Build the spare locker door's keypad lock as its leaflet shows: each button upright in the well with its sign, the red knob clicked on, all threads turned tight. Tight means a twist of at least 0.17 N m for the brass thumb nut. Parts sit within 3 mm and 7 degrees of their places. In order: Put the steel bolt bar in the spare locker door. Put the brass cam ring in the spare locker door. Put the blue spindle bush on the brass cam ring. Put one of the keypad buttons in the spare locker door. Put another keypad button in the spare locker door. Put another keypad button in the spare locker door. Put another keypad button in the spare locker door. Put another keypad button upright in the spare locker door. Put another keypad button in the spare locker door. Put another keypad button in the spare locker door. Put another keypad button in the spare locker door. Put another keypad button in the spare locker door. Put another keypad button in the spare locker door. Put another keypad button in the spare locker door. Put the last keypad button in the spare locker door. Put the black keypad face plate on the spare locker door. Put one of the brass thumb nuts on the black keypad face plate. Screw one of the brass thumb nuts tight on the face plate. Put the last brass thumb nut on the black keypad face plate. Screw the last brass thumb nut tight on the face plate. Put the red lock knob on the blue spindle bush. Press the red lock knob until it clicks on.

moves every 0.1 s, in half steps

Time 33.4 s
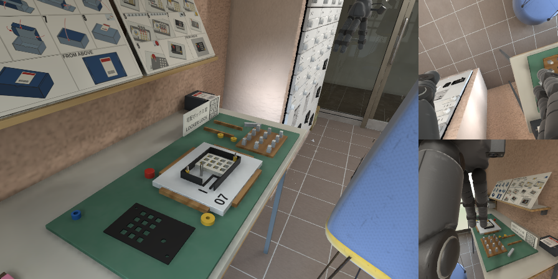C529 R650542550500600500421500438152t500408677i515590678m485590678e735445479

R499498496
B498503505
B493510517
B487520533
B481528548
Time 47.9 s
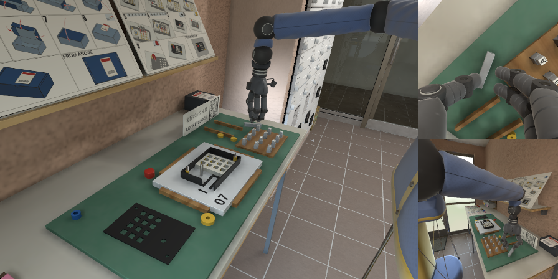C529 R555619529501600500527500404021t500478676i515521678m485521678e659511520

R500502498i500501500m500501500
hold
hold
R499486498500504500500
R494474499500510500500e495486503
R485472503500522500500e485476503
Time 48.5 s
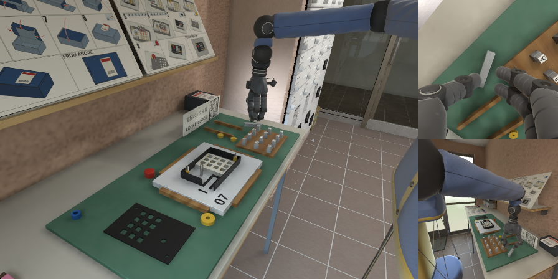C529 R554617530500600500524500403021t500478676i515521678m485521678e659510520

R478478507500534500500
R482498508500534500500
R488514505500524500500
R494518501500512500500
R499514498502504500500
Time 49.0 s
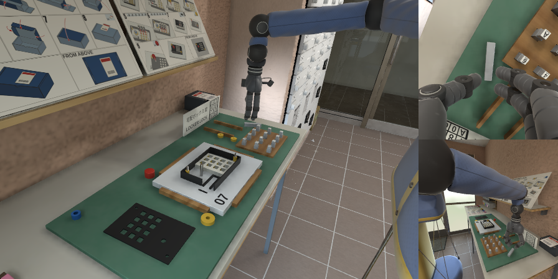C529 R550618532500600499500499400021t500478676i515521678m485521678e654509521

R501506496
hold
R500496498500500500500
hold
R500498498
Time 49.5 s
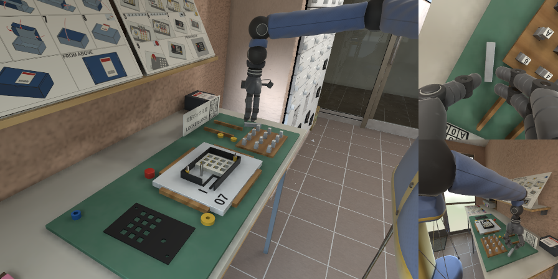C529 R550619532500600500500500400021t500478676i515521678m485521678e654509521

R501504496500498500500
R503512497500496500500
R502520499
R500524500
R500520498
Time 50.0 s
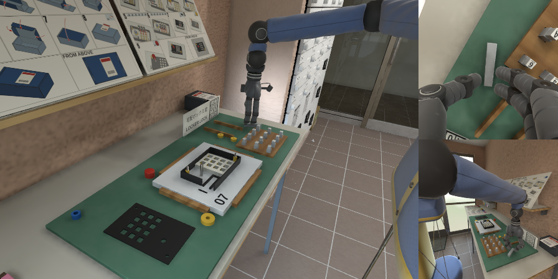C529 R550624532500600500502500400021t500478676i515521678m485521678e653511521

R503512497
R501504496
R500498498
R500496498
Rt500503500i500496500m500496500
Rt500504500i500495500m500495500
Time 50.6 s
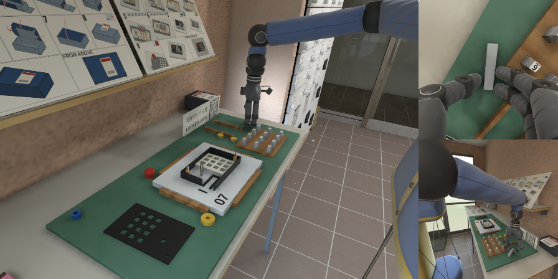C529 R550626532500600500502500400020t500478676i515521678m485521678e653511521

Rt500504500i500495500m500495500
Rt500504501i500499500m500495500
Rt500500501m500495500
Rt500502499i500497499m500498499
Rt500508496i500492497m500495497
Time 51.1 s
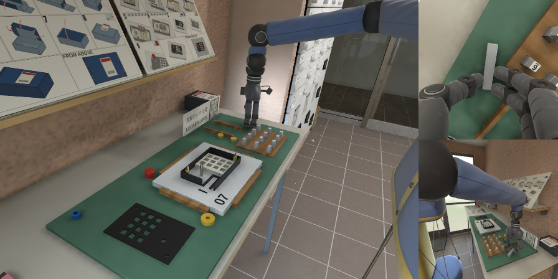C529 R550626532500600500502500400014t500481677i515518678m485515679e653511521

Rt500514494i500489496m500491496
Rt500515494i500489496m500489496
Ri500489496
hold
Rm500489496
hold
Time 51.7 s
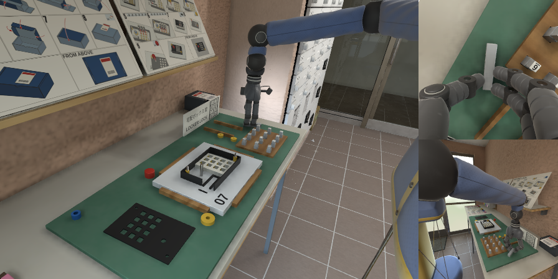C529 R550626532500600500502500400010t500483676i515516678m485515678e653511521

R500494498
R501482496
R499464494500498500500
R493440476500494500500
R484424453500490500500
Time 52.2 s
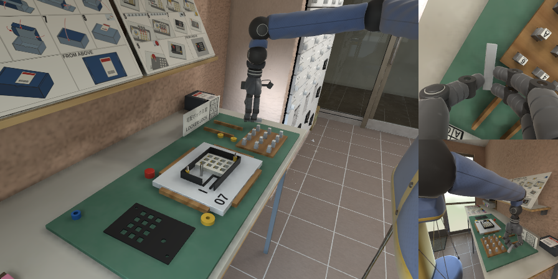C529 R549617529500600500504500400010t500483676i515516678m485515678e654510521

R471432423500484498500e476480505
R461452398500478498500e456484504
R458474385500474498500e446488504
R458488383498472500500e442492503
R458492383498472500500
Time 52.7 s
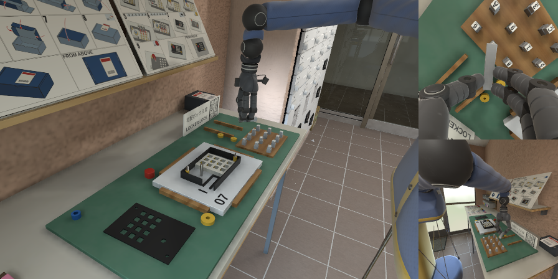C529 R538608501500600501527501404010t500483676i515516678m485515678e643505521

R458496381498474500500
R458500383498474500500e422494498
R459498385498474500500e417460495
R458496383498474500500e406426488
R458496381498474500500e393408476
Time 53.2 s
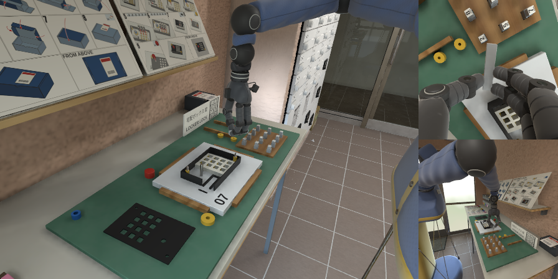C529 R526609470500600501549500413010t500483676i515516678m485515678e619496520

R460498384498474500500e390434470
R458496385498474500500e396468471
R458496383498472501500e398490470
R460496384498472501500e396496463
R458496383500474500500e391496458
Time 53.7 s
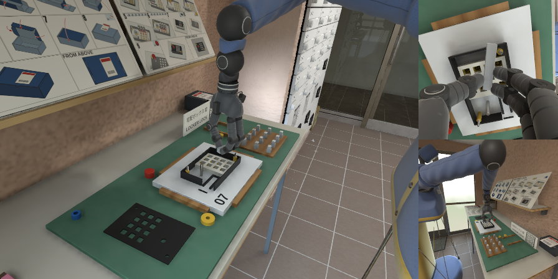C529 R515609438501600501570500429010t500483676i515516678m485515678e588485511

R458498383500474500500e390500451
R459500387498474500500e401504452
R464502399498478501500e413504451
R470506411498480501500
R472512419500482500500
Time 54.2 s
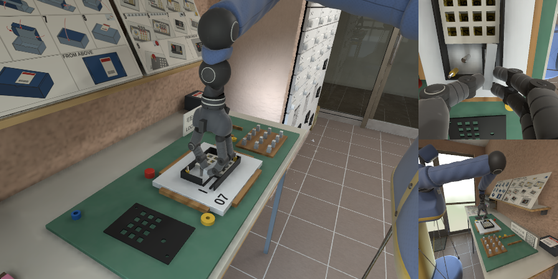C529 R504611411501600500584500445010t500483676i515516678m485515678e559485496

R476522435500486500500
R483532451500488502500
R492530473
R500522490
R503510497
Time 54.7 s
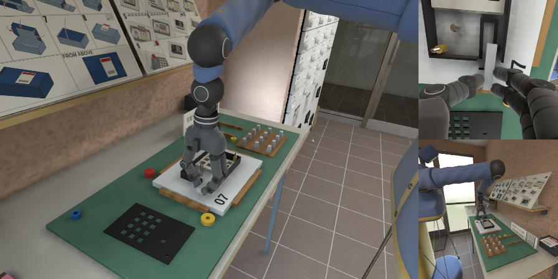C529 R501618402500600500587500451010t500483676i515516678m485515678e548491489

hold
hold
R498500501500498500500
R495504505500494500500e502500500
R495508503
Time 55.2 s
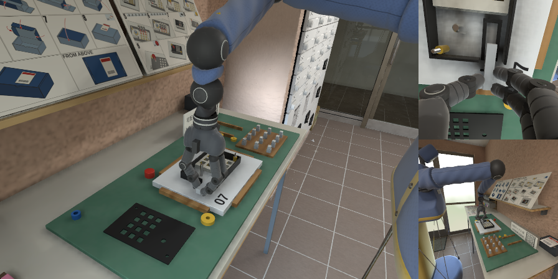C529 R500619403500600500589500454010t500483676i515516678m485515678e548491489

R498508500
R502506499
hold
hold
R500500498
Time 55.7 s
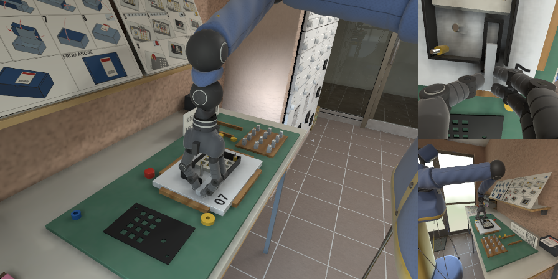C529 R500621403500600500589500454010t500483676i515516678m485515678e548492489

Rt500510496i500492498m500491497
R500500498t500503499i500497499m500497499
Rt500499500i500501500m500501500
Rt500498500i500502500m500502500
Rt500497500i500503500m500503500
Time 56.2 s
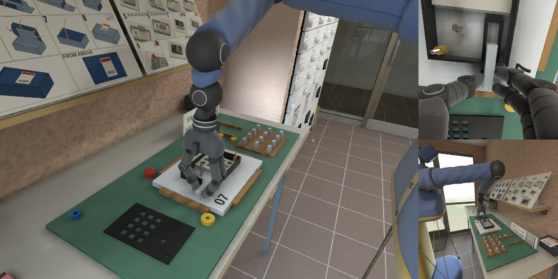C529 R500621403500600500589500454015t500481676i515518678m485518679e548492489

Rt500496500i500504500m500504500
hold
hold
R499498496m500502500
R495498486t500499500m500501499
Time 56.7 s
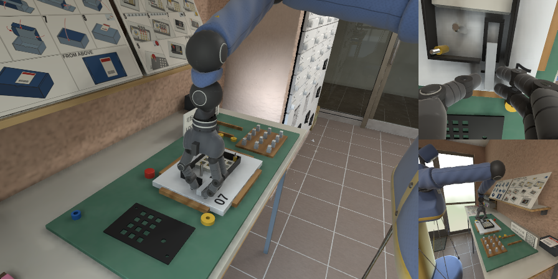C529 R500621403500600500589500454022t500478676i515522678m485521679e548492489

R490498475500502498500
R484498463
R484498457500502500500
R505498462
R526498475
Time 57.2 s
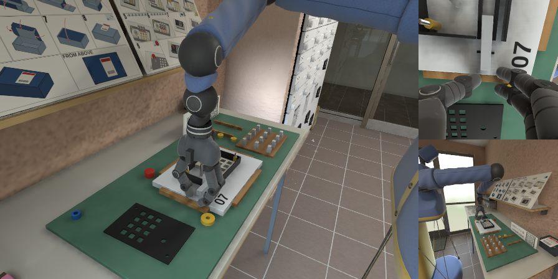C529 R499621394501600500588499452023t500477676i515522678m485522678e541493483

R533498498
R527498517500502500500e524496520
R519498523
R515498522500500500500
R512498519
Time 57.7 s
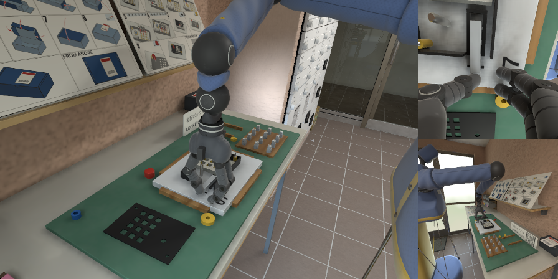C529 R505621399500600500588500452023t500477676i515522678m485522678e546493487

R511498515
hold
R504498501
hold
hold
Rt500499501
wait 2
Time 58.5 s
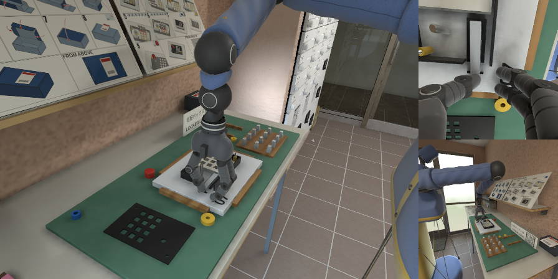C529 R506621401500600500588500452023t500477677i515522678m485522678e548493489

hold
hold
R500488498
R501474494
R499458479
R494448464
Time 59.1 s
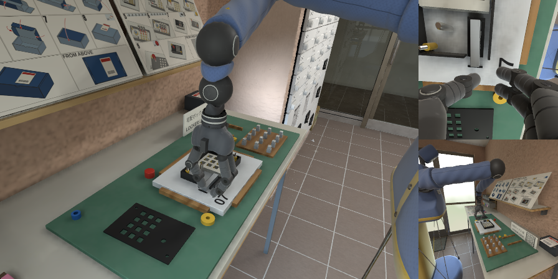C529 R505615398500600500588500452024t500476677i515522678m485522678e548490489

R494454457
R495470460e479476476
R496488472e483492484
R497502485e491508494
R500506492
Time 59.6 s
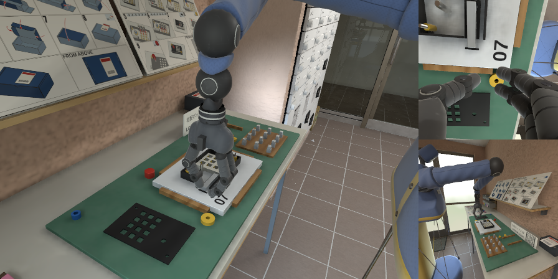C529 R504611391500600500588500452024t500476677i515522678m485522678e543485483

R501502496
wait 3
Rm500501501
Rt500491503i500510503m500510503
Rt500469506i500532506m500532506
Rt500450504i500548504m500553503
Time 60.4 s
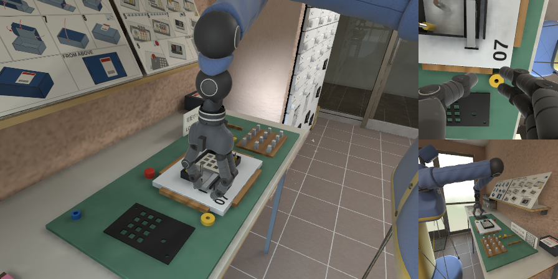C529 R504611391500600500588500452045t500465681i515533682m485533682e543486483

Rt500445497i500556497m500555498
Rt500462494i500540494m500539494
Rt500479494
Ri500508497
hold
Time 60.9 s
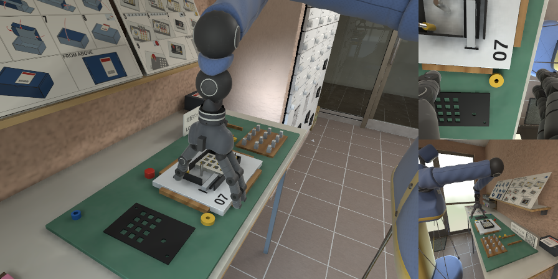C529 R504611391500600500588500452152t500409677i515589679m485589679e543486483

R501496496t500503499i500497499m500497499
R501488496t500512500i500488500m500489500
R501476496m500489500
R499470494t500510500i500489500m500489500e505460495
R500468490t500507499i500490499m500490499e502440484
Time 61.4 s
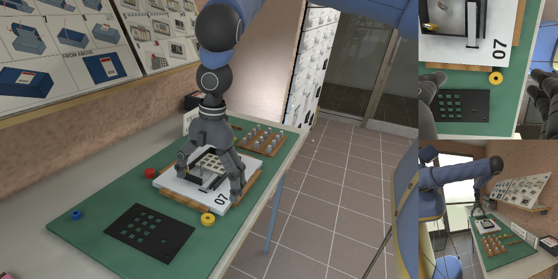C529 R504607391500600500588500452134t500421677i515577679m485577679e543481482

R500468484t500506499i500489499m500490499e498450481
R497472479t500506500i500489500m500489500e497472487
R496482474t500507500i500488500m500488500
R495490470t500508500i500487500m500488500
R495500468t500508500i500488500m500488500
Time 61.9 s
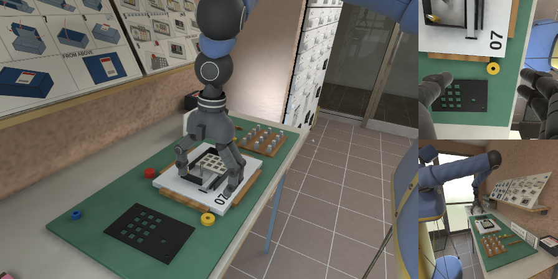C529 R503601385500600500588500452105t500431677i515559678m485559678e540473476

R497510470t500508500i500488500m500488500
R498520475t500509500i500488495m500488496
R498526481t500509500i500488490m500488491
R501530488t500510500i500487483m500487484
R502530490t500510500i500489487m500488486
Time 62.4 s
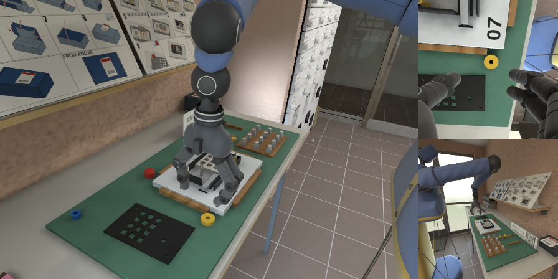C529 R503607380501600500588500452072t500445677i515539668m485539669e534478472

R500530492t500511494i500496493m500496493
R501530494t500512489i500497498m500497497e492522498
R501530496t500512484i500499499
R500530498t500511489i500500499m500501499
R500530498t500504500i500497499m500497499
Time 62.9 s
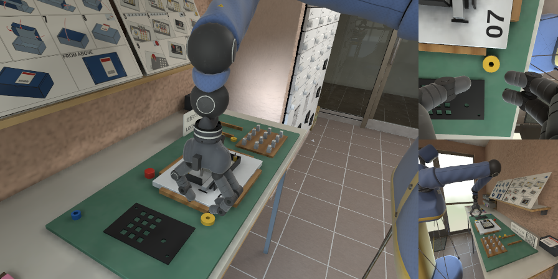C529 R502616379500600500588500452046t500464662i515533660m485533660e532484471

R501530496t500496503i500499500m500499500
R501530496t500500497m500499500
R503530497t500502496m500499500
R500526498t500505497i500497499m500497499
R500520498t500502498i500501500m500501500
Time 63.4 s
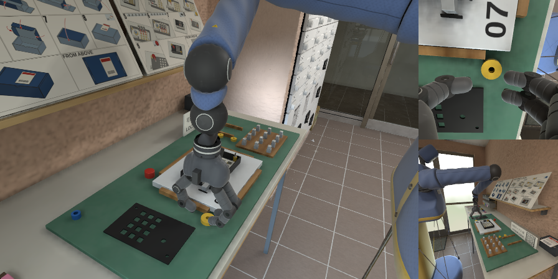C529 R502625379500600500588500452043t500466660i515531660m485531660e530491471

Rt500501498i500498499m500498499
Ri500502501m500502501
R500498498m500501500
hold
R502496499i500501500
R504488501
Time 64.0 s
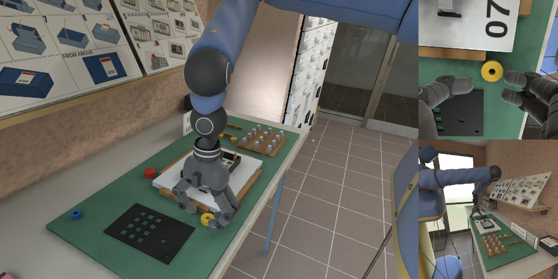C529 R503626379500600500588500452043t500467658i515532660m485532660e530492471

R507482504e509484506
R513488507
R517498508
R513508505
R506512501
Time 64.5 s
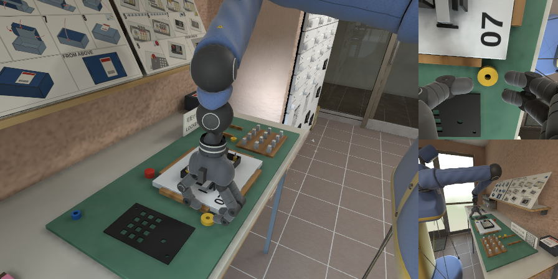C529 R506625381500600500588500452043t500467658i515532660m485532660e532491473

hold
hold
hold
R500498498
R500500498
R500510498
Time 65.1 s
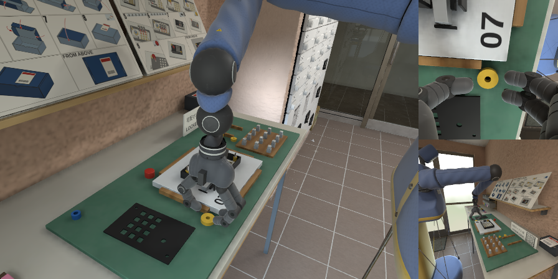C529 R506626381500600500588500452043t500467658i515532660m485532660e532492473

R499520496
R499522496
R500518498
R500510498
hold
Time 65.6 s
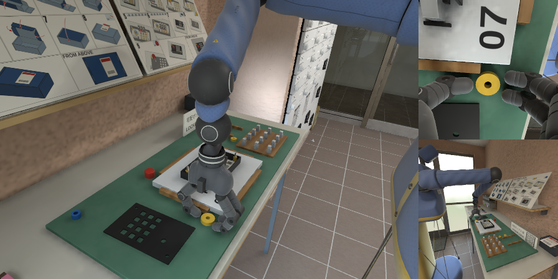C529 R505631381501600500588500452043t500467658i515532660m485532660e531496473

Rt500505500i500496500m500496500
Rt500506500i500495500m500495500
hold
Rt500503500i500495500m500495500
Ri500495500m500495500
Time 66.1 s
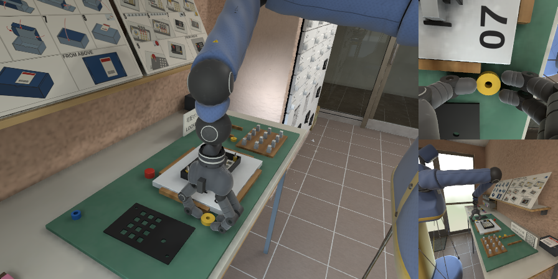C529 R505632381500600500588500452033t500472658i515527660m485527660e531496473

Rt500502500
Rt500503500i500496500m500495500
Rt500503500i500495500m500496500
Rt500498500i500501500m500495500
Rt500500499i500500499m500501500
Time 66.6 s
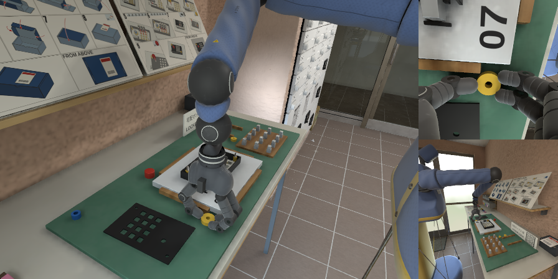C529 R505631381500600500588500452026t500473658i515523660m485521660e531496473

Rt500502499i500499499m500500499
Rt500505499i500497499m500499499
Rt500503499
Rt500503499
Ri500496499m500497499
Rt500503499
hold
R500496498t500504499
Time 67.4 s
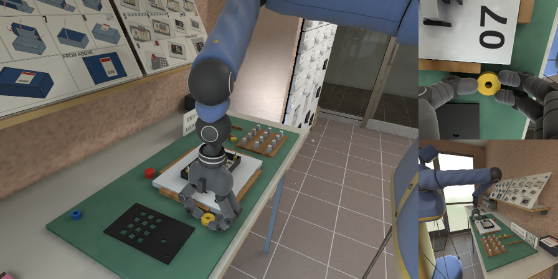C529 R505632381500600500588500452025t500474658i515523660m485521659e531496473

R500484498
R500468502
R497450520e524458518
R496436544m500497499
R492442576500498500500i500495499
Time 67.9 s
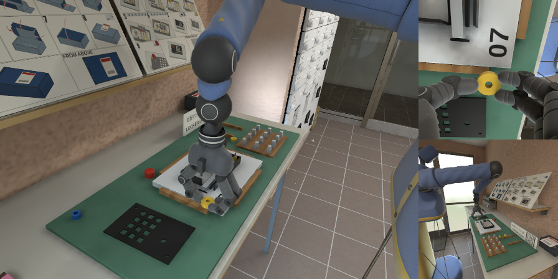C529 R504620388500600500588500452025t500474658i515523660m485521660e536488477

R488456602500496500500
R486464612500494498500i500495498m500496499e585470567
R487464606e579468556
R487468589502496500500
R491476574
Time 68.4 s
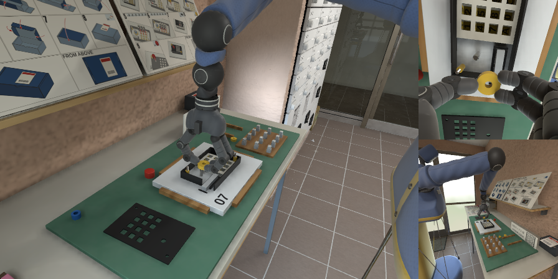C529 R501611417500600500590500456025t500474658i515522660m485520660e557479493

R493492556502498500500
R495506540
R497516520
R501516504
R501510496
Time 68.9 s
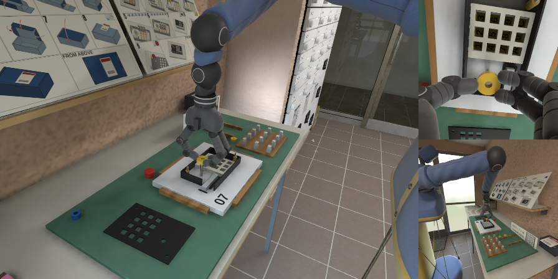C529 R500614424500600500590500456025t500474658i515522660m485520660e563481497

R501500496
hold
hold
R499504498
R498512500
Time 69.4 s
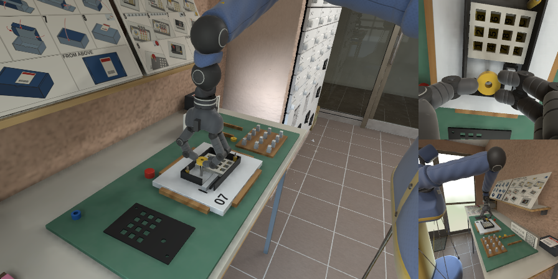C529 R500615424500600500590500456025t500474658i515522660m485520660e563482497

R499524498e494516501
R500532498e490520498
R501528496
R501518496
hold
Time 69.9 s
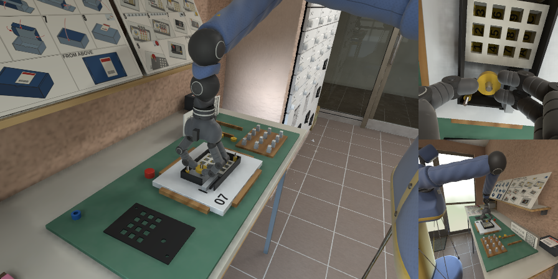C529 R500622424500600500590500456025t500475658i515523660m485520660e561486497

R502500499
hold
hold
Rt500502500i500498499m500498499
Rt500499500i500499500m500499500
Rt500498500i500502500m500502500
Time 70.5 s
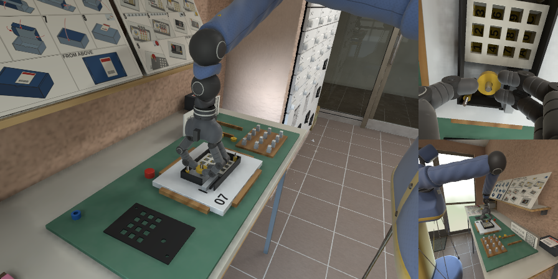C529 R500622424500600500590500456025t500474658i515523661m485521660e561486497

Rt500497500i500503500m500503500
Rt500497500m500503500
hold
Rt500497501
Rt500497501
hold
Rt500497502
Rt500496502
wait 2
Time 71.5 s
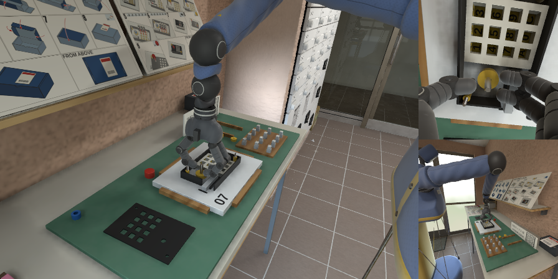C529 R500622424500600500590500456031t500471657i515526661m485524660e561486497

R499488498t500497502
R495474495t500497502
R484456488500508498500t500501501m500502500
R472444479500516500500t500503500
R466450478500518500500
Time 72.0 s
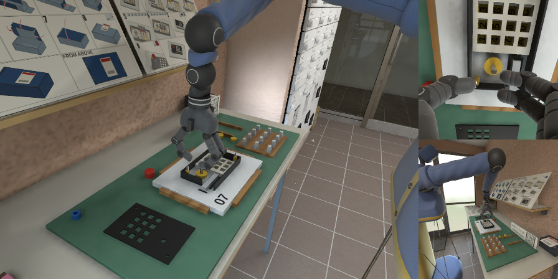C529 R495613422500600500586500449032t500471659i515526661m485525661e560481495

R470464480500516498500t500502499
R477484486500512500500e483492486
R486502490500508500500t500501500
hold
hold
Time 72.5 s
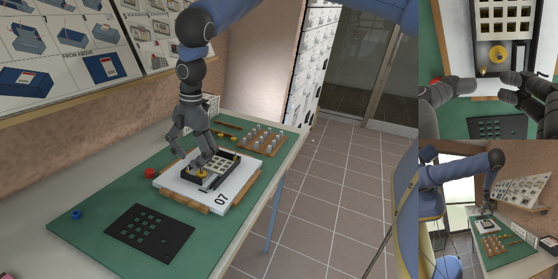C529 R491611420501600500582499443031t500472659i515526661m485526661e556479492

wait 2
R501498496
hold
R501498496
hold
R499496496
hold
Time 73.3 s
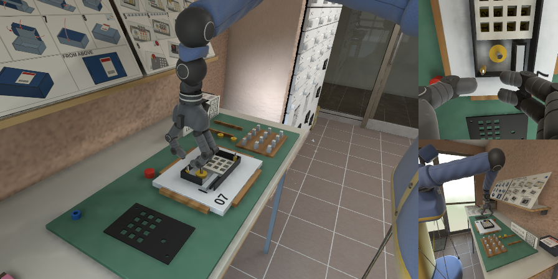C529 R491611419501600500582500443031t500472659i515526661m485526661e556479492

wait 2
Rt500498503i500503502m500503502
Rt500484513i500516512m500516512
Rt500464519i500540519m500540519
Rt500449515i500549515m500550515
Rt500454505i500543506m500543506
